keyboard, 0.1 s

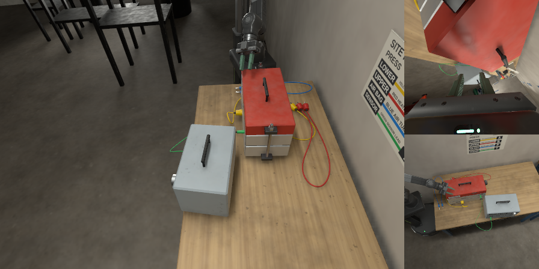R 146 666 1040, -20 65 -73, 78 -35 -53, 36. Base. Camera 1800, -8 73 68, 99 10 0

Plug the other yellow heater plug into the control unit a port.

> d26 r5 s1 i3 q2 j5
